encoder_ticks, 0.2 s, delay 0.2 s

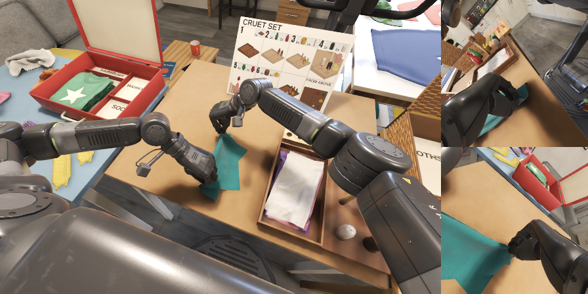R joints 71 -7 -83 51 88 -55 -38, 489 181 58, 0 -3 -100, 3 100 -3, 0, tips 15 41 125, 21 52 126, 4 50 127, -13 47 122, -27 49 109. L joints 39 66 -64 124 89 -52 -48, 284 170 53, 0 -5 -100, 3 100 -5, 0, tips 15 -45 121, 20 -57 125, 4 -55 124, -13 -53 122, -28 -54 109. Torso joints 291. Base. Head 20 54. Camera 80 28 608, 51 20 -84, 34 -94 -1
2856,1969,1108,2630,3051,1426,1615,0,15,41,125,21,52,126,4,50,127,-13,47,122,-27,49,109,2495,2802,1323,3464,3062,1457,1502,0,15,-45,121,20,-57,125,4,-55,124,-13,-53,122,-28,-54,109,291,0,0,2048,2277,2666

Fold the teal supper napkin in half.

2827,1897,1116,2508,3053,1445,1550,0,18,65,116,20,39,121,5,41,122,-13,47,122,-27,49,109,2452,2830,1322,3416,3115,1495,1390,0,17,-55,117,20,-47,121,4,-53,123,-13,-54,122,-28,-54,109,291,0,0,2048,2275,2666
